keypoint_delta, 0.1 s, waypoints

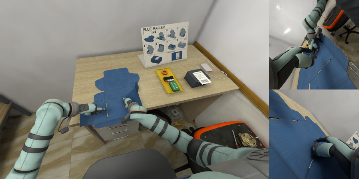R -31 626 339, -7 97 21, -37 -22 90, 0, tips 27 66 79, 23 96 101, 5 33 53. L -193 534 254, 9 96 28, -92 19 -35, 0, tips 28 -65 79, 24 -90 103, 5 -33 54. Base. Head -12 47. Camera 620, 2 80 61, 100 -2 0

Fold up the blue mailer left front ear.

R505515506501501491501502491t500500500i502493503m500498502 L489496470492495513492496513t500499500i501497499m500500500 B500500500 E503499
